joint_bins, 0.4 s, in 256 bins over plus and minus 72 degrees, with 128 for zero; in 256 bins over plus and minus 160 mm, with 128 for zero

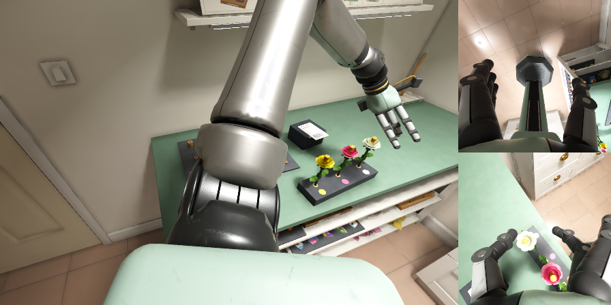R joints 15 133 -143 84 -13 33 -37, -413 -673 242, -62 7 -78, 9 100 2, 59, tips 0 -39 145, 23 102 129, 0 38 146, -23 103 129. L joints 137 12 -114 98 -71 44 -96, 484 33 294, 0 0 -100, 0 -100 0, 126, tips 0 76 145, 23 -74 147, 0 -74 147, -23 -74 147. Torso joints 629. Base. Head -86 41. Camera 58 -87 605, 5 -75 -65, -100 -7 0

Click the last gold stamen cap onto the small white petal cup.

done
